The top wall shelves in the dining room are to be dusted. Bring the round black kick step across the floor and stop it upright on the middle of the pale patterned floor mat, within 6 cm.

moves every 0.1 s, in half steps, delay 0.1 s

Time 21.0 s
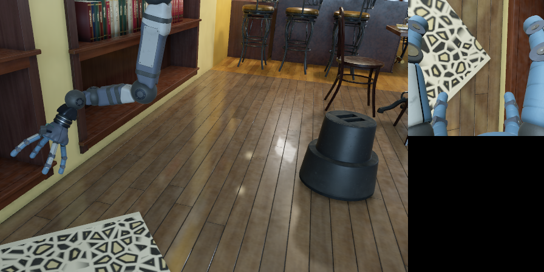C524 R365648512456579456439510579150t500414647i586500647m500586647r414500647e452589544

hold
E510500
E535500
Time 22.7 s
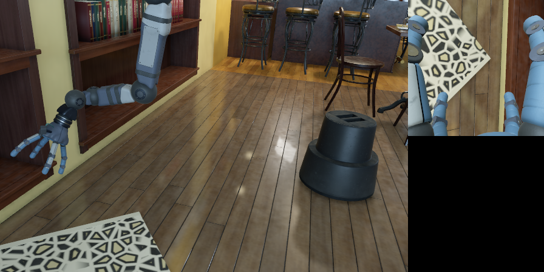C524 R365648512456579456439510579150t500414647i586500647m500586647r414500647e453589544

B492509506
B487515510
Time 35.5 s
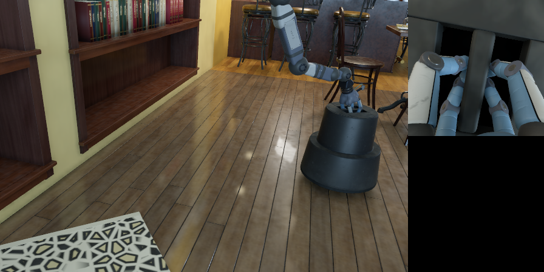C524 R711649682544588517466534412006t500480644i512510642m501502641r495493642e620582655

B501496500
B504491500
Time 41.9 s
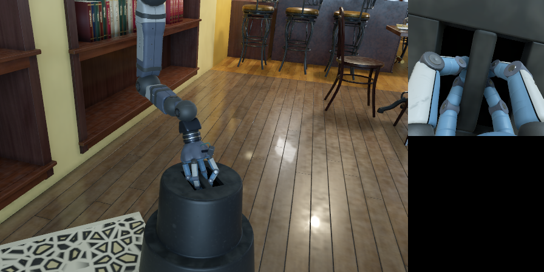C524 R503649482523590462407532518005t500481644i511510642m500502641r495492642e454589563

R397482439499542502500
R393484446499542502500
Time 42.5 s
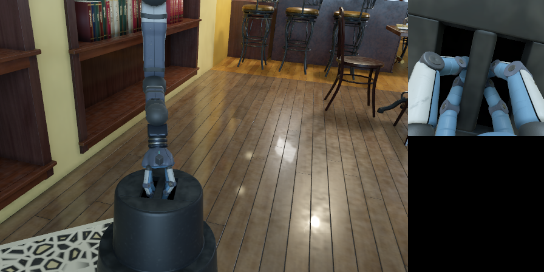C524 R468649467505590456424532557005t500481644i511510642m500501641r495492642e460589561

R386482458498538503500
R386482458499536502500
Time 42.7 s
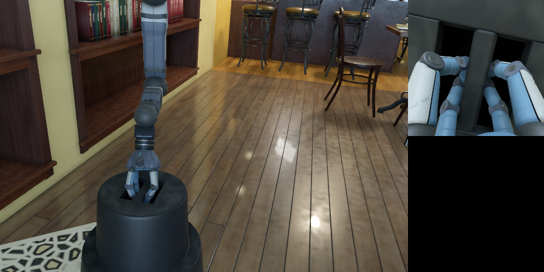C524 R456650463498589455433532567005t500481644i511510642m500501641r495492642e461590558

R387482456499534502500
R394486460499530502500
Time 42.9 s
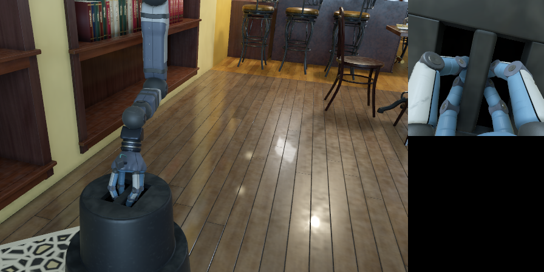C524 R444650459492589456442532575005t500481644i511511642m500501641r495492642e461590553

R405488464499524502500
R416496470499520502500
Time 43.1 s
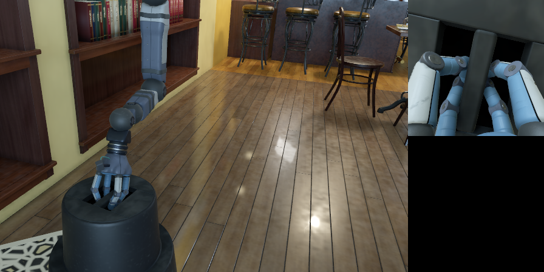C524 R434650456488589456449532580004t500481644i511511642m500501641r495492642e459590548

R428502473499516502500
R441510478501514503500
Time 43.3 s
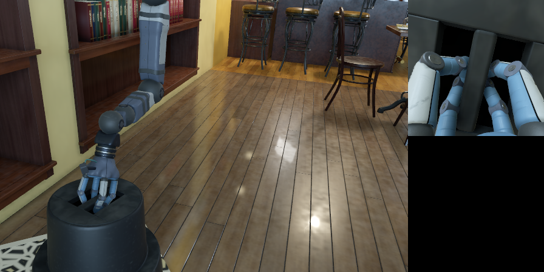C524 R426652454485589457454533583004t500481644i511510642m500501641r495492642e457589543

R454514480501510503500
R465518485500508500500
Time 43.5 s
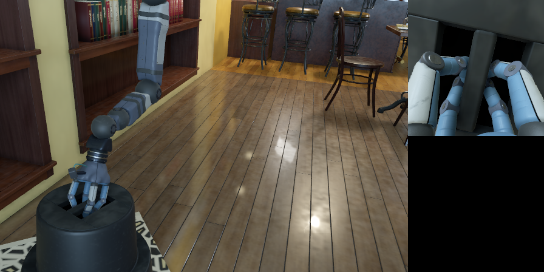C524 R420656452482589457457532585004t500481644i511510642m500501641r495492642e455589540

R476518486
R487514490500502500500
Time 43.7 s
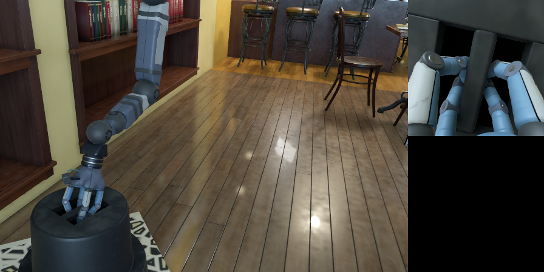C524 R417659451482589457459533585004t500481644i511510642m500501641r495492642e454588537

R500510496
R512506500
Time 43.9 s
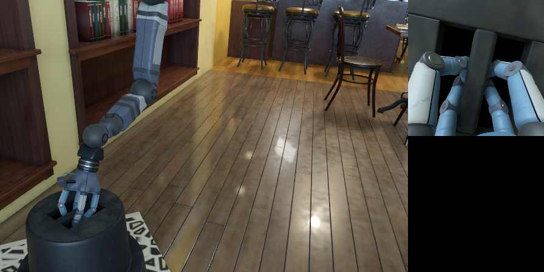C524 R415660450481588457460533586004t500481643i511510642m501501641r496492642e453588536

Rt500517490i474490482m499475481r525508481
hold
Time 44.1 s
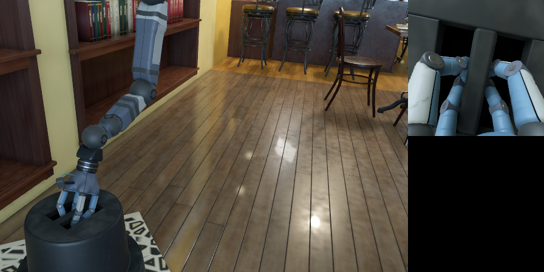C524 R414661450481588457460533585003t500482643i512510642m502501641r497492642e453588536

Rm498475481
R517514498t500513493i479496487m498480486r519506486
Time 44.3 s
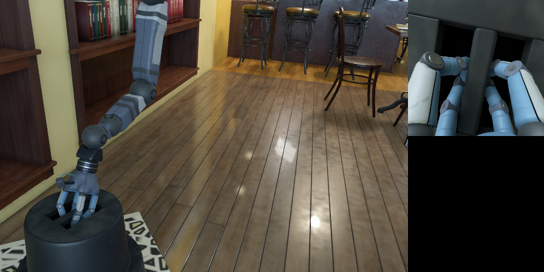C524 R414660450481588457460533585003t500482643i512510642m502501641r497492642e453588536

Rt500504498i492497496m499493496r507502496
Rt500499500i501500500m500500499r500499500
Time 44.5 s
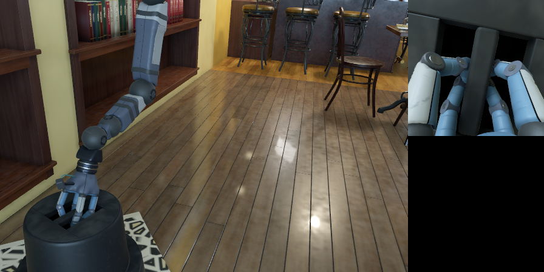C524 R414662450481588457460533585003t500482643i512511643m502501641r496492642e453588535

Rt500499500m500501500r499500500
R516502500503500499500t500499499
